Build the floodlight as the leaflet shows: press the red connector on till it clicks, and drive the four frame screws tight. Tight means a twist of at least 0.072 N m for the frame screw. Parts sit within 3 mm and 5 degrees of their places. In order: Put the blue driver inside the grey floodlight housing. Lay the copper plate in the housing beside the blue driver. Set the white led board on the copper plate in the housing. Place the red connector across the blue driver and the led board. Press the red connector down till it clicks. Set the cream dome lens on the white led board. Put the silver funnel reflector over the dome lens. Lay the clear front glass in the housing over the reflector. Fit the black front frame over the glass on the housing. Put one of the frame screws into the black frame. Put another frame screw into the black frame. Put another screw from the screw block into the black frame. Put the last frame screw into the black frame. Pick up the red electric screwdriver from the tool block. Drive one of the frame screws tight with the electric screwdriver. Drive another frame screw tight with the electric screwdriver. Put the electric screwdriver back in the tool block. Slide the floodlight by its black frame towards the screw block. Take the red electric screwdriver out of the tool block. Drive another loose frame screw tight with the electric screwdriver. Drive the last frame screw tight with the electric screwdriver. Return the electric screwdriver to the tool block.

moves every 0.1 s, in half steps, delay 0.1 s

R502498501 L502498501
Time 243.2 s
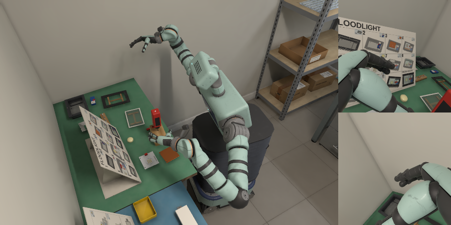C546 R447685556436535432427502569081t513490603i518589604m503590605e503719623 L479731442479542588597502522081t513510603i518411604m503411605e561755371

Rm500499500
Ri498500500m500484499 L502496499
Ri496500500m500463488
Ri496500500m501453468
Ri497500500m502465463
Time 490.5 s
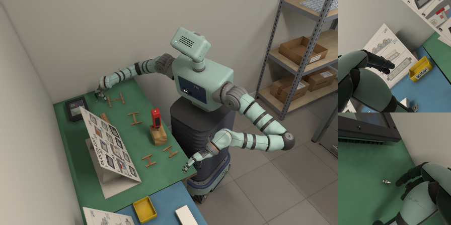C546 R372788566504600497418505556048t513499602i512583604m506537562e436757611 L515756409462589476574545550081t513510603i518411604m503411605e623737431

R507498494t500498500i500501500
R507498496
R507498496
R507498496
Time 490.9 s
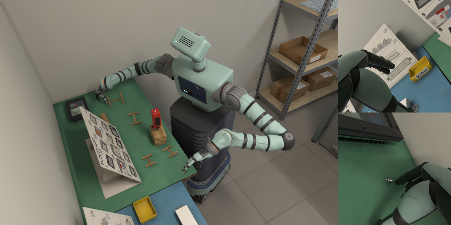C546 R373788564504600497418505556055t513493604i513585605m506537562e436758610 L515756409462589476574545550081t513510603i518411604m503411605e623737431

R505496496
R505496496
R507498496
R505500496
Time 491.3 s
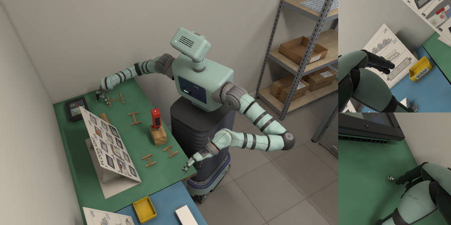C546 R374788563504600497418505556055t513493604i513586605m506537562e436758610 L515756409462589476574545550081t513510603i518411604m503411605e623737431

R503502497
R502504499498502501500
R498504501
R497502503500500500500
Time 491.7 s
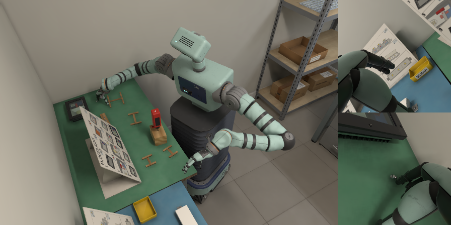C546 R374789563504600497418505557055t513493604i513586605m506537562e436758610 L515756409462589476574545550081t513510603i518411604m503411605e623737431

R495498504
R491498505
R491498505
R492496502
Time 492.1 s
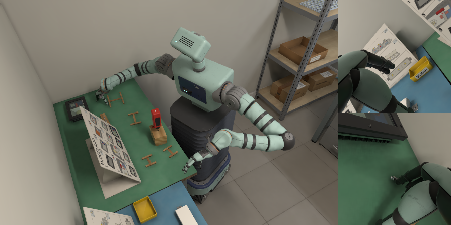C546 R373790563505600497418506557055t513493604i513586605m506537562e436758609 L515756409462589476574545550081t513510603i518411604m503411605e623737431

R492496500
R491496498
R493496496
R494496493
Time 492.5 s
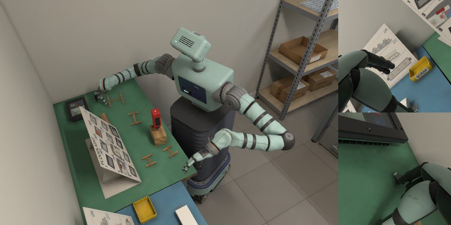C546 R371789563505600497418506557055t513493604i513586605m506537562e435758608 L515756409462589476574545550081t513510603i518411604m503411605e623737431

R494496493
R496498493
R499498490
R501496489
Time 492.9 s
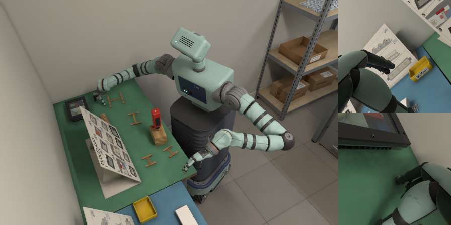C546 R369790561504600497418505557055t513493604i513586605m506537562e433758607 L515756409462589476574545550081t513510603i518411604m503411605e623737431

R503496491
hold
hold
hold
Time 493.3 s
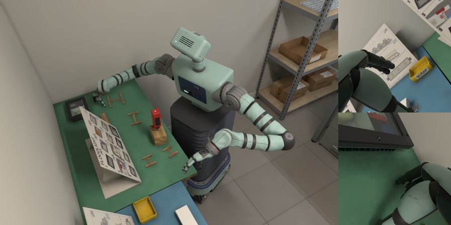C546 R369789559504600497418505557055t513493604i513586605m506537562e433759605 L515756409462589476574545550081t513510603i518411604m503411605e623737431

R500490500
R498482501
R494482502
R489486505
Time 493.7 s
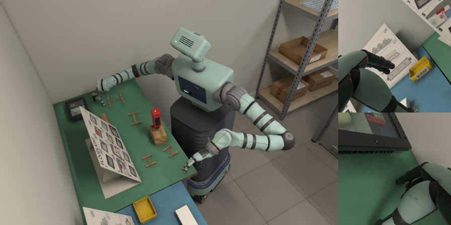C546 R368787559504600497418505557055t513493604i513586605m506537562e432758605 L515756409462589476574545550081t513510603i518411604m503411605e623737431

R484490511
R481494512
R479496513
R481496512501500502500
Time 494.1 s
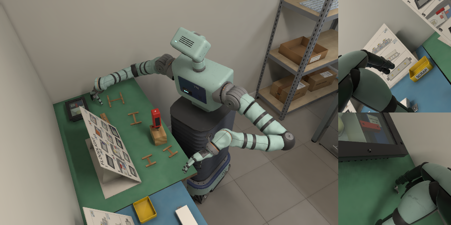C546 R364786561505600497418506557055t513493604i513586605m506537562e431757605 L515756409462589476574545550081t513510603i518411604m503411605e623737431

R490496507
hold
hold
R513496496499504498500
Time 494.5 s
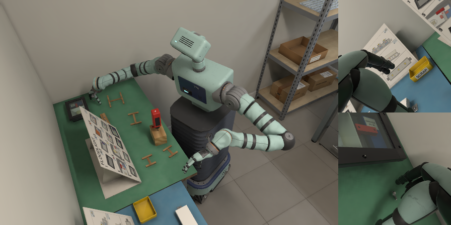C546 R362786562504600497418505557056t513493604i513586605m506537562e430756605 L515756409462589476574545550081t513510603i518411604m503411605e623737431

R527496492499508496500
R530496489497510497500
R528498490497510497500
R522504496499510498500
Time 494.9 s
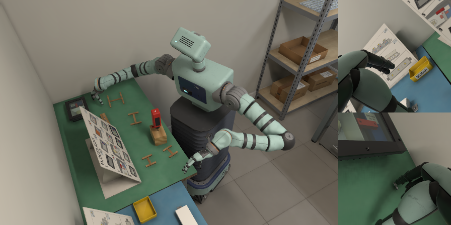C546 R367786560506600495422508562056t513493604i513586605m506537562e431757604 L515756409462589476574545550081t513510603i518411604m503411605e623737431

R513510500499510498500
R507510504499508498500
R503508503500506500500
R497504505
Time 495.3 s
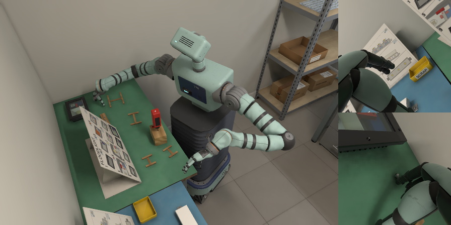C546 R370788560506600494426509567056t513493604i513586605m506537562e431758604 L515756409462589476574545550081t513510603i518411604m503411605e623737431

R493498504
R493496504
R493496506
R495496506
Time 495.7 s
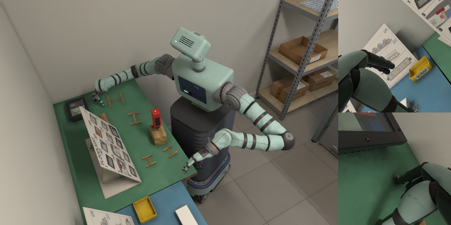C546 R368789561506600494427508567056t513493604i513586605m506537562e431758604 L515756409462589476574545550081t513510603i518411604m503411605e623737431

R496496507
R496496507
R496498507
R498498509
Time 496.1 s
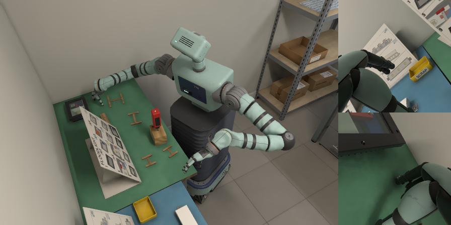C546 R366789563506600494426508567055t513493604i513586605m506537562e431758604 L515756409462589476574545550081t513510603i518411604m503411605e623737431

R499496511
R501496510
R501498510
R501498510
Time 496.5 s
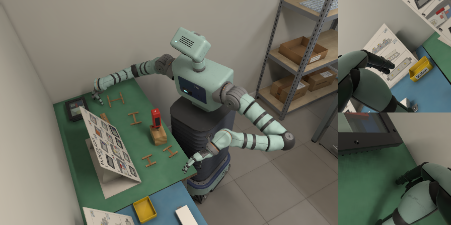C546 R366789565506600494426508567055t513493604i513586605m506537562e432757605 L515756409462589476574545550081t513510603i518411604m503411605e623737431

R503496510
R505496509
R507498508
R506498507
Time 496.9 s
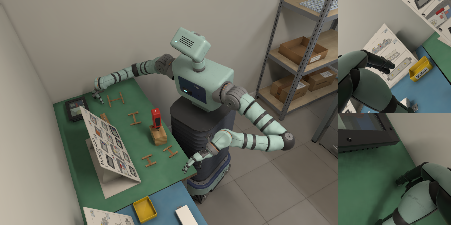C546 R366789566506600494426508567055t513493604i513586605m506537562e432757606 L515756409462589476574545550081t513510603i518411604m503411605e623737431

R506496507
R509496508
R509498508
R510498505
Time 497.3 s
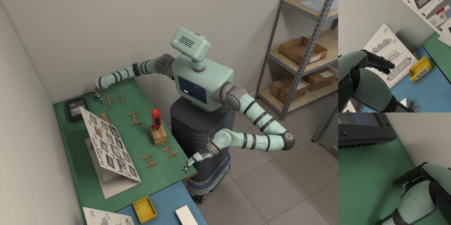C546 R368789568506600494426508567055t513493604i513586605m506537562e434757608 L515756409462589476574545550081t513510603i518411604m503411605e623737431

R509496503
R509496503
R509498503
R507498502
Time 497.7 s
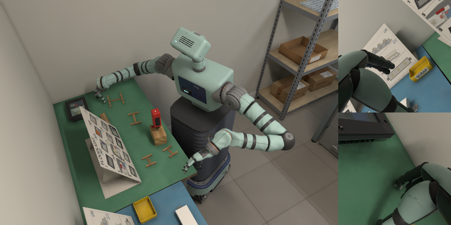C546 R370789569506600494426508567056t513493604i513586605m506537562e435757609 L515756409462589476574545550081t513510603i518411604m503411605e623737431

hold
hold
hold
hold
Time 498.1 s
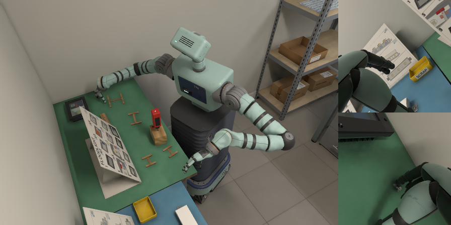C546 R370789569506600494426508567056t513493604i513586605m506537562e435757609 L515756409462589476574545550081t513510603i518411604m503411605e623737431

hold
R501488502
R499480504t500504500i500497500
R499480504499500502500t500507498i500492496
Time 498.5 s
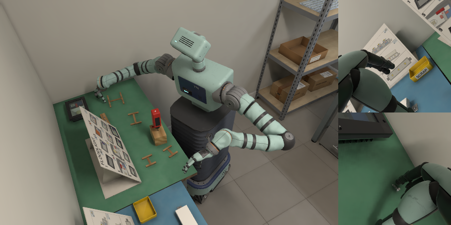C546 R370788569506600495426508567055t513493604i513585605m506537562e435757610 L515756409462589476574545550081t513510603i518411604m503411605e623737431

R497484505495500506500t500510493i500488490
R498492507490500509500t500512487i500488486
R499498511486498515500t500510488i500491490
R498500513481498520500t501510492i501491495
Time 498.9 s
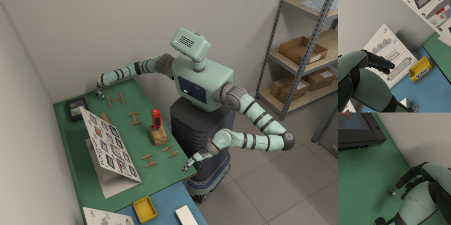C546 R369786570501599489426508567033t513507596i513569594m506537562e436757611 L515756409462589476574545550081t513510603i518411604m503411605e623737431

R496500514478500523500t501509497i501490499
R496498514476500526500t501511499i501488500
R496500516477498528500t501510500i501495500
R494500516477498528500i501496500
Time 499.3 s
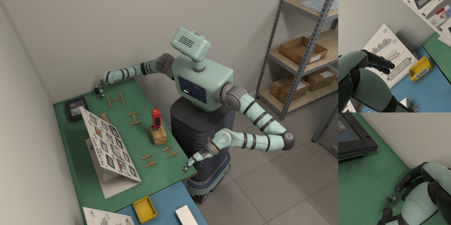C546 R367786573481594470424505564014t514520591i514556592m506537562e449763617 L515756409462589476574545550081t513510603i518411604m503411605e623737431

R494500516476500526500t500499500i500499500
R496500514478500525500t499495499i500495499m500500498
R497502511480500523500t500499500i500499500m499500500
R497502509484498517500t500503500m500500501
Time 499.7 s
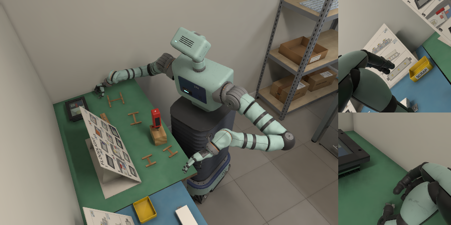C546 R365786575466584457423502564013t514520590i515554591m506537561e457767619 L515756409462589476574545550081t513510603i518411604m503411605e623737431

R498502509489500514500m500500501
R500504506492500509500t500500499i500499500
R501506502t500501499i500497499m500500498
R502506501t500500499i500499500m499500500
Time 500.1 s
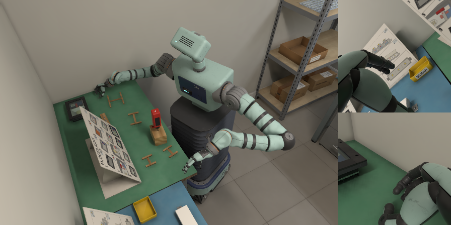C546 R364788576460577451422500563010t514523590i515553591m505537562e464770619 L515756409462589476574545550081t513510603i518411604m503411605e623737431

R502506501t500503499i500498499m500500499
R500506500t500501501i500502501m500500501
R500504500t500501501
R502504501
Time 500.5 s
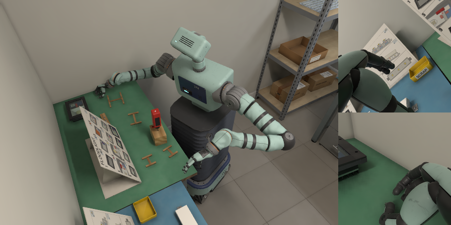C546 R364789576460577450422500563008t514524590i515554592m505536562e464770619 L515756409462589476574545550081t513510603i518411604m503411605e623738431

R502504501
R501502502
hold
hold
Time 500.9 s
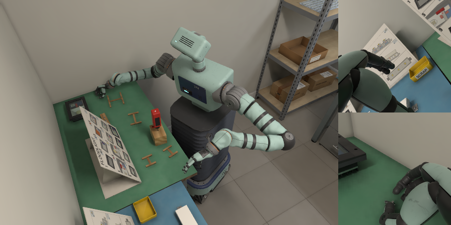C546 R364790576460577450422500563009t514524591i515555592m505536562e464771619 L515756409462589476574545550081t513510603i518411604m503411605e623738431

hold
R501502502499500502500
R499508502
R499508502
R499506502500498500500
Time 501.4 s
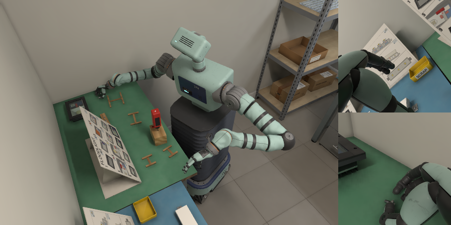C546 R364792576459576450422500563009t514524591i515555592m505536562e465771618 L515756409462589476574545550081t513510603i518411604m503411605e623738431

R501506502
R502506501
hold
hold
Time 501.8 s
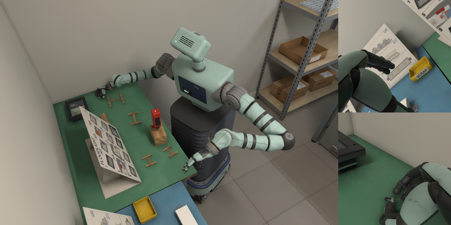C546 R364793576460576450422500562008t515525590i515555592m505536562e465772618 L515756409462589476574545550081t513510603i518411604m503411605e623737431

hold
Rt500504500i500495500
hold
Rt500504500i500495500
R500500500i501495500
